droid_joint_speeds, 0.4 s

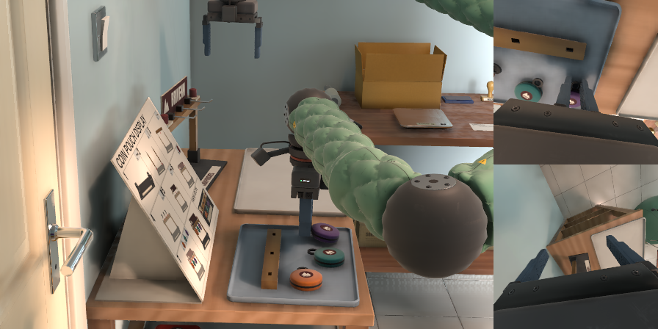R joints 110 56 -101 92 -79 94 -50, 831 -420 226, 0 0 -100, -100 9 0, 110. L joints 84 49 -88 125 84 -90 74, 629 148 29, 0 0 -100, -4 -100 0, 17. Torso joints 469. Camera 597 1504 611, 10 -94 -33, -99 -10 1

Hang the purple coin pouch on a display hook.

[0.00, 0.00, 0.00, 0.00, 0.00, 0.00, 0.00, 0.00, 0.13, -0.14, 0.03, 0.06, -0.29, 0.05, 0.17, 0.89, 0.001]
